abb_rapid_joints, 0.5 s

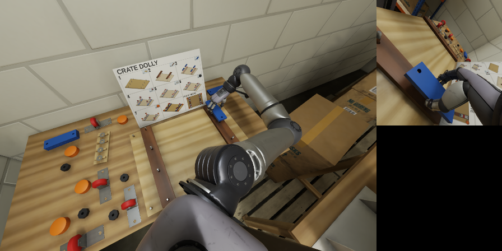R joints 120 125 71 90 -69 -97 -89, 224 -496 78, 0 0 -100, 50 87 1, 43, tips 13 13 105, 20 68 105, 5 68 105, -9 36 47. Torso joints 735. Base. Head -54 57. Camera 90 -60 594, 32 -44 -84, -81 -58 0
MoveAbsJ [119.9,124.5,71.1,90.0,-69.1,-96.5,-88.6], vmax, fine, tool0;
g_MoveTo 42.6;
Set_thumb [12.7,12.6,104.5];
Set_index [19.8,67.8,105.2];
Set_middle [5.0,67.7,105.3];
Set_ring [-8.7,36.0,46.8];
Set_torso [734.5];
Set_base [0.0,0.0,0.0];
Set_head [-54.3,57.3];

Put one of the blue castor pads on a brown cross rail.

MoveAbsJ [120.0,124.7,68.9,89.4,-69.3,-94.8,-90.1], vmax, fine, tool0;
g_MoveTo 28.0;
Set_thumb [14.0,36.3,99.5];
Set_index [19.0,56.3,103.7];
Set_middle [5.4,55.1,102.4];
Set_ring [-8.7,36.0,46.7];
Set_base [0.1,0.2,0.0];
Set_head [-54.2,57.2];
